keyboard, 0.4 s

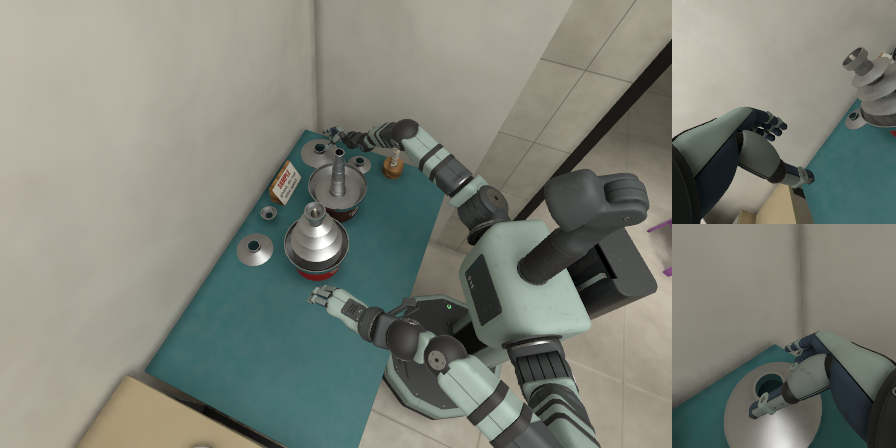R -20 1061 1010, -82 57 -2, -2 1 100, 59, tips 13 -10 104, 13 87 105, 5 37 63, -8 34 55. L 7 753 239, -39 90 21, 74 44 -52, 65, tips 13 0 105, 17 -78 105, 3 -78 105, -11 -79 102. Base. Camera 1135, 2 86 51, 100 -2 0

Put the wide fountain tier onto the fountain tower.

R> a13 f34 s1 x13 thumb 0 6 0 index 0 -5 0 L> x1
